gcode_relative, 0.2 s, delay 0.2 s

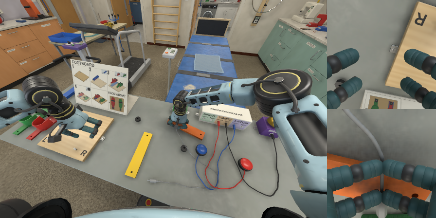R 491 -70 19, -1 0 -100, 25 97 0, 0, tips 19 -5 110, 19 7 110, -19 7 107, -19 -7 108. L 342 322 181, 0 -1 -100, -1 100 -1, 44, tips 19 30 114, 19 -30 114, -19 -30 114, -19 30 114. Base. Camera 131 4 586, 66 2 -75, 3 -100 0

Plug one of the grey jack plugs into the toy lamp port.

T1 G91 G1 X6.3 Y-0.5 Z-0.2
T2 G91 G1 X0.0 Y0.0 Z0.0 A0.0 B0.0 C0.0 S43.6
